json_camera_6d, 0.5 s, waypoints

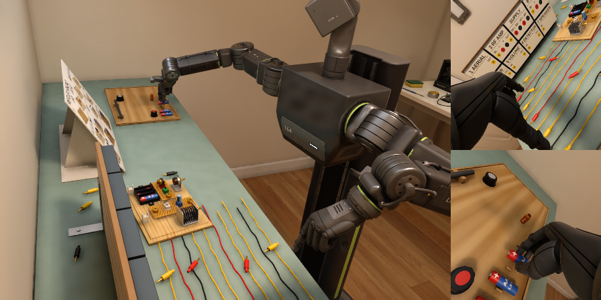R -277 -217 1652, -7 88 48, -36 -47 81, 9, tips 12 28 104, 21 49 106, 5 51 105, -8 34 50, -18 33 45. L 182 188 720, -8 87 48, 99 3 11, 60, tips 13 11 103, 13 -88 104, 5 -36 62, -9 -33 56, -18 -33 51. Base. Camera 679, 8 -87 -48
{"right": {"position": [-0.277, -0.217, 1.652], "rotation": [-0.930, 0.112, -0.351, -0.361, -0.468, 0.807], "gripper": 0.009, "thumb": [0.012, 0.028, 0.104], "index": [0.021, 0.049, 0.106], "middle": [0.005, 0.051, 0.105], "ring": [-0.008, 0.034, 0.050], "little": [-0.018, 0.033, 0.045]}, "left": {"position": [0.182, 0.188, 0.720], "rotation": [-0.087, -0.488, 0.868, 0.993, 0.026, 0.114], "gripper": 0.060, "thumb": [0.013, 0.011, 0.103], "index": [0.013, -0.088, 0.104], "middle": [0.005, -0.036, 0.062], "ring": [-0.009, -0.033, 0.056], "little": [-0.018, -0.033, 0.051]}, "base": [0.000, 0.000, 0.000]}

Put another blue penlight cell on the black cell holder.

{"right": {"position": [-0.276, -0.222, 1.649], "rotation": [-0.930, 0.112, -0.350, -0.360, -0.468, 0.807], "gripper": 0.000, "thumb": [0.014, 0.040, 0.101], "index": [0.018, 0.043, 0.104], "middle": [0.005, 0.046, 0.103], "ring": [-0.008, 0.035, 0.048], "little": [-0.018, 0.035, 0.043]}, "left": {"position": [0.182, 0.188, 0.720], "rotation": [-0.087, -0.489, 0.868, 0.993, 0.026, 0.114], "gripper": 0.060, "thumb": [0.013, 0.010, 0.103], "index": [0.013, -0.089, 0.104], "middle": [0.005, -0.036, 0.063], "ring": [-0.008, -0.033, 0.056], "little": [-0.018, -0.033, 0.050]}, "base": [0.000, 0.000, 0.000]}
